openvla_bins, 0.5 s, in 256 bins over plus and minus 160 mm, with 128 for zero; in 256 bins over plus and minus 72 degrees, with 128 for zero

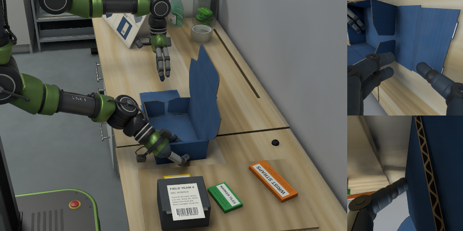R 36 119 1348, 70 38 60, -29 -62 73, 3, tips 0 -2 141, 12 18 145, -12 17 145. L -36 -142 1595, 12 98 -16, -17 18 97, 30, tips 0 24 145, 12 -23 146, -12 -23 146. Base. Camera 922, 3 -80 -60

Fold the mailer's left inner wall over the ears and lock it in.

128 128 128 128 128 128 0 128 128 128 128 128 128 128 128 128 128 155 142 128 128 128 62 128 128 128 128 128 128 128 128 128 128 128 128
